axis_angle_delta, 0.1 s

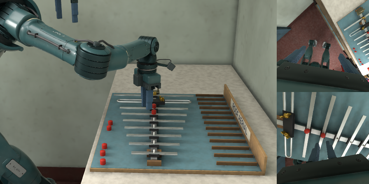R 419 -412 78, 0 0 -100, -23 -97 0, 23. L 352 -10 336, 0 0 -100, 0 -100 0, 110. Base. Camera -374 -1314 564, 60 72 -34, 77 -64 0

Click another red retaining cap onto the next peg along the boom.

right position: -4.4 2.2 0.4; rotation: 0.45 0.54 0.71 0.7
left position: 0.0 0.0 0.0
base: 0.0 0.0 0.0
